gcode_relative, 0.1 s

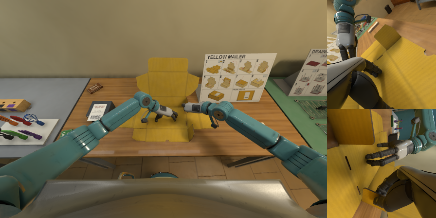R 519 -147 64, 70 1 -72, 5 100 6, 0, tips 15 38 124, 22 50 124, 5 52 125. L 453 -14 15, 4 -2 -100, -8 100 -2, 96, tips 16 9 123, 21 -103 125, 3 -103 125. Base. Head 0 55. Camera 124 0 593, 58 0 -82, 0 -100 0

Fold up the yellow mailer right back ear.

T1 G91 G1 X7.6 Y0.1 Z3.5 A0.0 B3.6 C0.0 S0.0
T2 G91 G1 X0.0 Y0.0 Z0.0 A0.0 B0.0 C0.0 S82.6
